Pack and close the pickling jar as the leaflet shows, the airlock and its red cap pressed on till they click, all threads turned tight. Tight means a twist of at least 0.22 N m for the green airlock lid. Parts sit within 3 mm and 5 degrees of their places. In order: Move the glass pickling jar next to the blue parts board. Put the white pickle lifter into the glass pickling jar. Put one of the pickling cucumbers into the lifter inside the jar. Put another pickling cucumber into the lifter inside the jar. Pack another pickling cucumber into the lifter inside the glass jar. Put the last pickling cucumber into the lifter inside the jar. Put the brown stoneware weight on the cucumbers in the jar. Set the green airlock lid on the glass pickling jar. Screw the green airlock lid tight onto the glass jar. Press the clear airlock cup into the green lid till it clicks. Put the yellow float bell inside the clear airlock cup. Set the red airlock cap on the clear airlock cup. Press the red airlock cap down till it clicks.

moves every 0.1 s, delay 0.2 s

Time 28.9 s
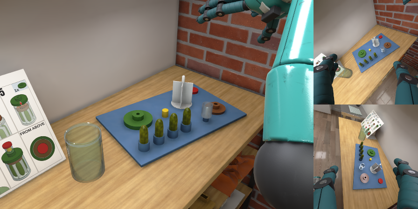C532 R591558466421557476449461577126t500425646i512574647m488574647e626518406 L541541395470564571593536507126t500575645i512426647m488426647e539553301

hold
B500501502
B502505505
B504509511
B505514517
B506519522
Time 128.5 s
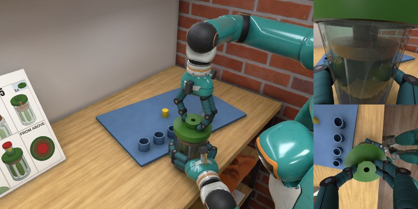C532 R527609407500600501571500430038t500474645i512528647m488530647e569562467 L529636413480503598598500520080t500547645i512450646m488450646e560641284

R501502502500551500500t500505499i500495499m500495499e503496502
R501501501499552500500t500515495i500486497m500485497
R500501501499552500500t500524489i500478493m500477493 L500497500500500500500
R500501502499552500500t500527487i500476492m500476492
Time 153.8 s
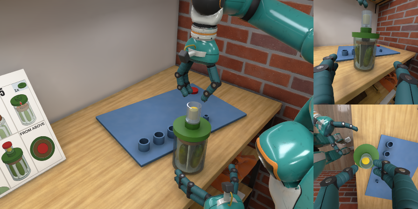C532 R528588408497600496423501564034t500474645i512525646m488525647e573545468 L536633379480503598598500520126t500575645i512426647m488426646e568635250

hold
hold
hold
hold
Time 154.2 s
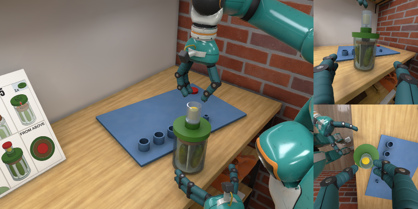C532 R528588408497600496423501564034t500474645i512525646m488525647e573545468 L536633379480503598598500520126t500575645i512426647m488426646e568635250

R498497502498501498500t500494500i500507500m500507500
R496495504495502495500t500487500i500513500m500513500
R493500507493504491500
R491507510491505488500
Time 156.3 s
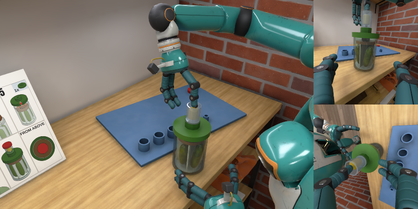C532 R521600414527591467440542568059t500461645i512537646m488538646e570558468 L536633379480503598598500520126t500575645i512426647m488426646e568635250

R500503500
hold
hold
hold
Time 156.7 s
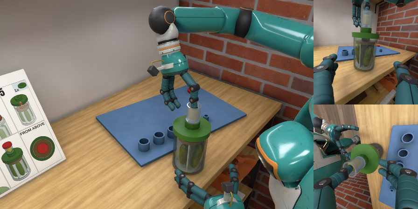C532 R521601414527590467440543568060t500461645i512537646m488538646e570558468 L536632379480503598598500520126t500575645i512426647m488426646e568635250

hold
R500501500
hold
Rt500500501
R500501500
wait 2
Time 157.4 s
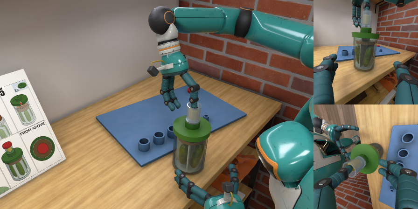C532 R521601415527590467441543568060t500460646i512537646m488538646e570558468 L536633379480503598598500520126t500575645i512426647m488426646e568635250

R501501502t500501500
R501501503
hold
Rt500502500
R500501501
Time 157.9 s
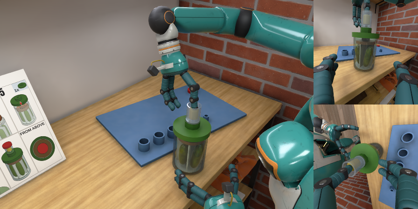C532 R521601415527590467441543568061t500460646i512537646m488538646e570558468 L536633379480503598598500520126t500575645i512426647m488426646e568635250

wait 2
R500493501
R500486501501500500500t500503499
R500483501t500501499
R501485500
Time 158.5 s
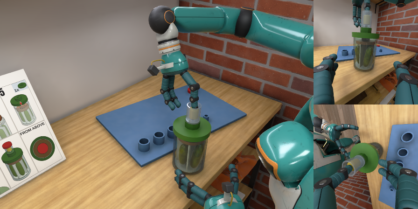C532 R521599416527590467441543568060t500461646i512537646m488538646e570557468 L536633379480504598598500520126t500575645i512426647m488426646e568635250

R501491500t500499500
hold
hold
hold
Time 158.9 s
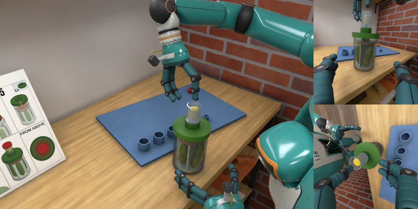C532 R521594416527591468441542568059t500461645i512537646m488538646e570555468 L536632379480503598598500520126t500575645i512426647m488426646e568635250

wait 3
R500500505501501500500
R502499513502504500500
R504502524504508500500
R506509535506511499500
R508516544508513499500e527495513
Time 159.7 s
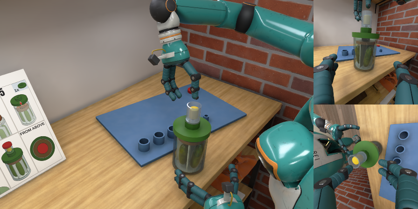C532 R522594419526591469443541572059t500461645i512537646m488538646e574554470 L536632379480503598598500520126t500575645i512426647m488426646e568635250

R509520550508516500500
R509520553509517500500
R509522555509517500500
R509520555509517501500
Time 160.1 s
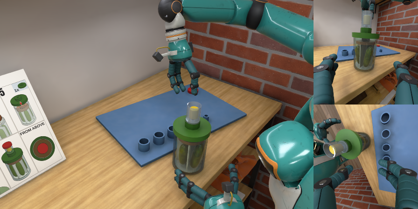C532 R526601439521594474461533586059t500461645i512537646m488538646e586553475 L536632379480503598598500520126t500575645i512426647m488426646e568635250

R509521554508518501500
R510521554508518501500
R510521554508518501500
R509520554508518502500
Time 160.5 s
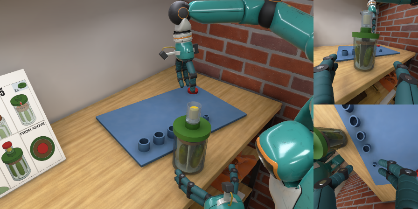C532 R531610463515597481485522597059t500461645i512537646m488538646e597553478 L536633379480504598598500520126t500575645i512426647m488426646e568635249

R509521555507518502500
R509521555507517502500e510499501
R509521554507518503500e507501501
R509520553507518503500
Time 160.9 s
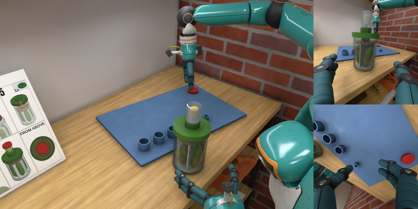C532 R535619486509599488512511599059t500461645i512537646m488538646e603553479 L536632379480504598598500520126t500575645i512426647m488426646e568635250

R510522553506518503500
R509520549506516503500
R507518542505514503500
R505517530504510502500
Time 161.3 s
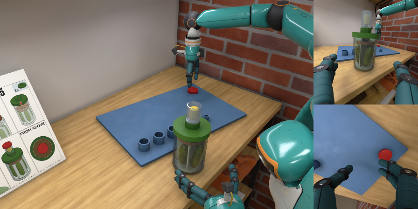C532 R540628509503600495537503593059t500461645i512537646m488538646e603557479 L536633379480504598598500520126t500575645i512426647m488426646e568635249

R502517516503505501500
R501513506501502501500
hold
hold
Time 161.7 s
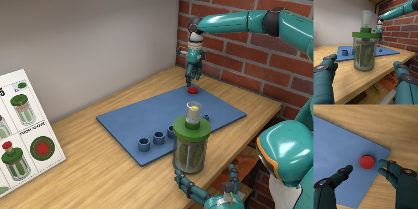C532 R542635521500600500548500588059t500461645i512537646m488538646e602561479 L536633379480504598598500520126t500575645i512426647m488426646e568635249

hold
R500500500
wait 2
R503507499
R505514498
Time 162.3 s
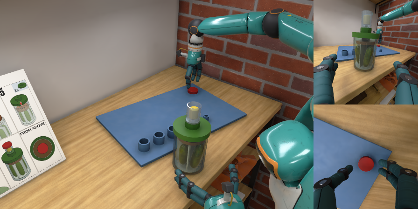C532 R543636521500600500549500587059t500461645i512537646m488538646e602561479 L536633379480503598598500520126t500575645i512426647m488426646e568635250

R505516498501500500500
R503514498
R501513499
R500512499
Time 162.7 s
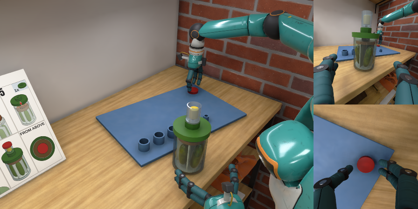C532 R544641520500600501549500587059t500461645i512537646m488538646e603563479 L536633379480504598598500520126t500575645i512426647m488426646e568635250

R500507500
R500504500
hold
Ri500500501
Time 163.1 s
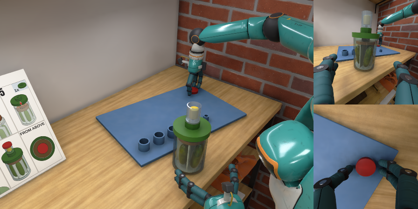C532 R544644520500600501549499587059t500461645i512537646m488537646e603565479 L536632379480503598598500520126t500575645i512426647m488426646e568635249

Rt500500501
Rt500504501i500496501m500496501
R500502500t500505500i500495500
R500501500m500495500
Rt500505500i500495500m500495500
Rt500505500i500495500m500495500
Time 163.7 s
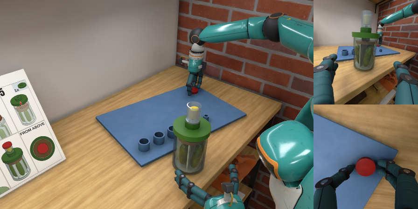C532 R544644520500600501549499587052t500465645i512534646m488535647e603565479 L536633379480504598598499520126t500575645i512426647m488426646e568635249

Rt500505500i500495500m500495500
Rt500505500i500495500m500495500
Rt500505500i500495500m500495500
Rt500499500i500501500m500495500
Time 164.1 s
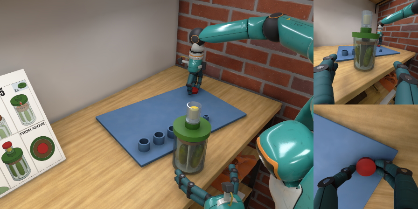C532 R544644520500600501549499587044t500469646i512529647m488530647e603565479 L536632379480503598598500520126t500575645i512426647m488426646e568635249

Rt500503499i500498499m500499499
Rt500507498i500495499m500496499
Rt500512497i500492498m500494498
Rt500512497i500491498m500492498
R500499500
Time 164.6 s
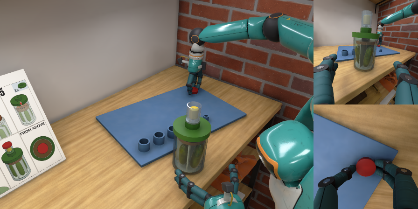C532 R544644520500600501549499587041t500471645i512528646m488528646e603565479 L536632379480503598598500520126t500575645i512426647m488426646e568635250

R500489499
R500477495500498500500
R499471482500492500500e510478503
R497470466499485500500
R495471453499480500500
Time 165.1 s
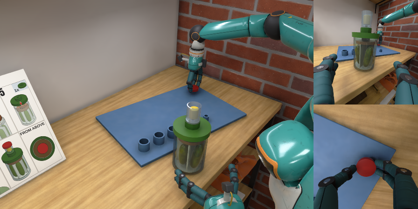C532 R544638518500600501546499589040t500471645i512528646m488528646e606559479 L536632379480503598598500520126t500575645i512426647m488426646e568635250

R495471447500477500500
R495473444500476499500
R495472444499475500500
R495472444499475500500
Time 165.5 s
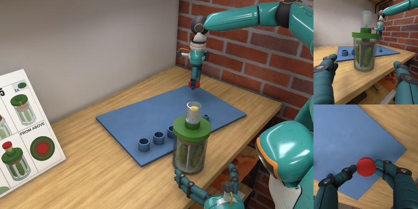C532 R542626498500600501518499598040t500471645i512528646m488528646e612551479 L536632379480503598598500520126t500575645i512426647m488426646e568635250

R494473443499475499500
R494473444499475499500
R494473444499475500500
R495473444499476500500e483495498
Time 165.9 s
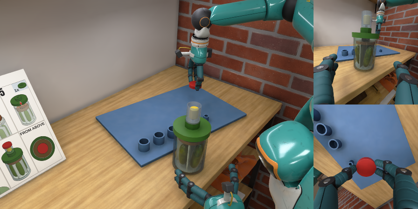C532 R538614473500600501480499598040t500471645i512528646m488528646e611547479 L536632379480503598598500520126t500575645i512426647m488426646e568635250

R495473443499476499500
R494472443499475499500
R494473444500475500500
R495473444500476500500
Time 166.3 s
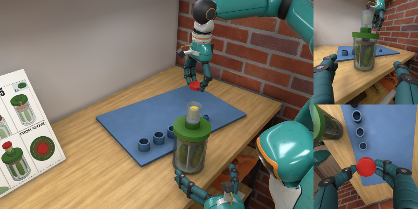C532 R535602449501600500446500584040t500471645i512528646m488528646e602546478 L536632379480503598598500520126t500575645i512426647m488426646e568635250

R495474446499477500500
R495479451499479500500
R496487458500483500500
R497497469499490499500
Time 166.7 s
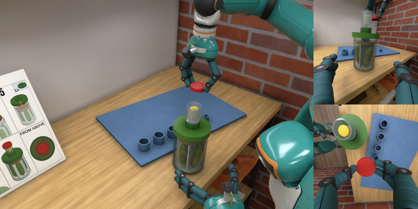C532 R532591426500600501420500560040t500471645i512528646m488528646e584546474 L536632379480503598598500520126t500575645i512426647m488426646e568635250

R498505480499496499500
R499506490
Re499498499
hold
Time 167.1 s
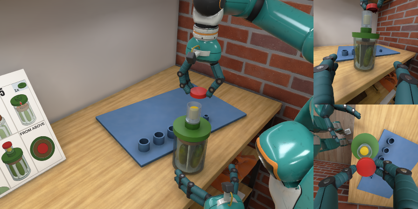C532 R531590413501600500413501549040t500471645i512528646m488528646e576547470 L536633379480503598598500520126t500575645i512426647m488426646e568635250

hold
hold
hold
R496502492
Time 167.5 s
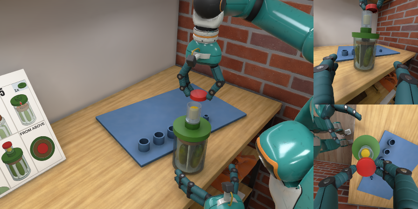C532 R531590413501600500413501549040t500471645i512528646m488528646e576546470 L536633379480503598598500520126t500575645i512426647m488426646e568635250

R492504484
R491506485
R494508491
R498509496
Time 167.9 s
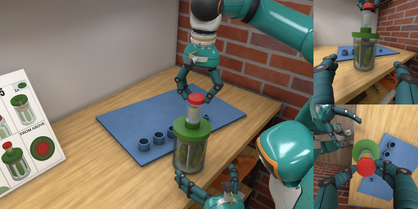C532 R528592409501600500413501549040t500471645i512528646m488528646e571547467 L536633379480504598598500520126t500575645i512426647m488426646e568635250

R500509499
R501506500
hold
R500501500
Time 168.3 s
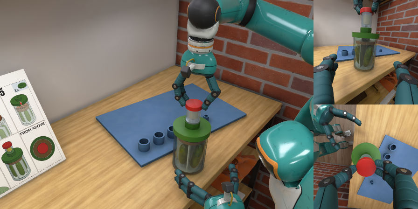C532 R527595408501600500413501549040t500471645i512528646m488528646e570549467 L536632379480503598598500520126t500575645i512426647m488426646e568635250

hold
Rt500508498i500494499m500494499
R500500500t500503500i500498500m500498500
R500499500t500499500i500501500m500501500
Rt500498500i500502500m500502500
Rt500497500i500503500m500503500
Rt500496500i500504500m500504500
R500501500t500488500i500512500m500512500
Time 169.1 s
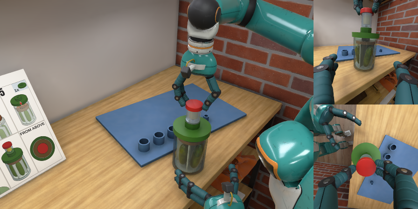C532 R527595408501600500413501549045t500468645i512530646m488530646e570549467 L536633379480504598598500520126t500575645i512426647m488426646e568635250

R500504500t500481500i500519500m500519500
R500507500t500476500i500525500m500525500
R500513500t500475500i500527500m500527500
R500519500t500484500
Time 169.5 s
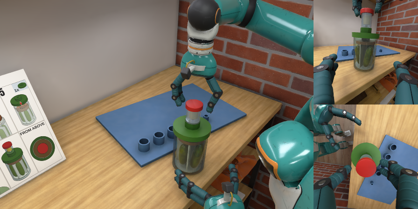C532 R527597408501600500413501549082t500450646i512549647m488549647e570550467 L536632379480503598598500520126t500575645i512426647m488426646e568635250

R500524500t500489499
R500526500
R500528500t500497500
R500527500i500501500m500501500
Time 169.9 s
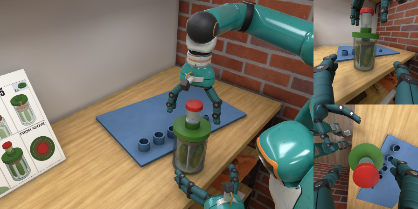C532 R527606408501600500413501549118t500432645i512567647m488567647e570555468 L536633379480504598598500520126t500575645i512426647m488426646e568635250

R500523500
R500520500
R500515500
R500512499
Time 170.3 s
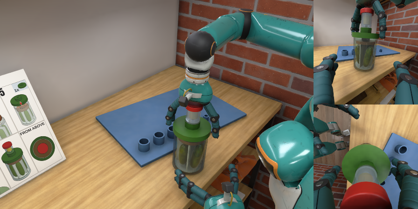C532 R527617408501600500413501549121t500431646i512568647m488568647e570561468 L536632379480504598598500520126t500575645i512426647m488426646e568635250

R500510500
R501510500500500500500
R501513500
R501514501
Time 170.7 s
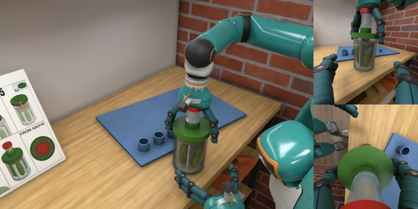C532 R527619408500600500413500549121t500431646i512568647m488568647e571562468 L536632379480503598598500520126t500575645i512426647m488426646e568635250

R502513500
hold
R502510501
R502505501
R502497501t500501499
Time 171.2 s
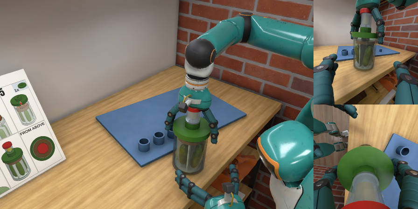C532 R527619408499600499413500549121t500431646i512568647m488568647e571562468 L536633379480504598598499520126t500575645i512426647m488426646e568635249

R501489500
R500477500
R500470500
R501480500
